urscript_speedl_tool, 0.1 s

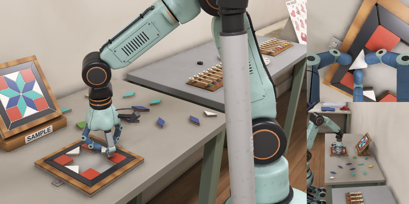R -104 579 959, 9 99 11, -59 14 -79, 26, tips 0 -21 132, 19 11 133, -18 11 132. Base. Camera 597, 2 40 91, 100 -5 0

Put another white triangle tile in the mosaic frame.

speedl(in_tool([0.003, 0.007, -0.017, 0.00, 0.00, 0.00]), a=5)
rq_move(210)
set_thumb([0.000, 0.000, 0.000])
set_index([0.000, 0.000, 0.000])
set_middle([0.000, 0.000, 0.000])
set_base([0.000, 0.000, 0.00])
